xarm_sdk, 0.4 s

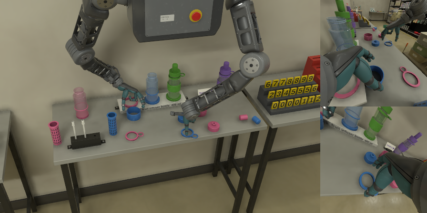R 42 -115 46, 0 -2 -100, 92 -39 1, 86, tips 15 -4 125, 24 97 126, 7 97 126, -10 40 66. L 232 129 67, -59 -1 -81, -2 100 0, 90, tips 15 6 124, 24 -100 126, 6 -99 126, -10 -40 66. Base. Camera -1210 346 1213, 76 -19 -62, -23 -97 1
right.set_servo_cartesian([41.7, -114.9, 45.8, 179.5, 0.9, 67.0])
right.set_gripper_position(763)
right.move_thumb(14.6, -3.9, 124.5)
right.move_index(24.0, 97.4, 125.7)
right.move_middle(6.6, 97.2, 125.6)
right.move_ring(-9.8, 40.0, 65.8)
left.set_servo_cartesian([231.8, 128.9, 67.2, 179.9, -36.2, -178.7])
left.set_gripper_position(795)
left.move_thumb(14.9, 5.6, 124.1)
left.move_index(24.1, -99.6, 125.7)
left.move_middle(6.0, -98.9, 125.7)
left.move_ring(-9.8, -40.0, 65.8)
base.move(0.0, 0.0, 0.0)

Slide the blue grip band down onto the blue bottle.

right.set_servo_cartesian([41.7, -115.0, 45.8, 179.5, 0.9, 67.0])
right.set_gripper_position(758)
right.move_thumb(14.6, -3.8, 124.6)
right.move_index(23.9, 96.8, 125.6)
right.move_middle(6.6, 96.9, 125.4)
right.move_ring(-9.8, 40.0, 65.6)
left.set_servo_cartesian([232.2, 128.6, 37.1, 179.8, -36.1, -178.7])
left.set_gripper_position(801)
left.move_thumb(14.9, 6.3, 124.7)
left.move_middle(6.0, -99.1, 125.7)
left.move_ring(-9.8, -40.0, 65.9)
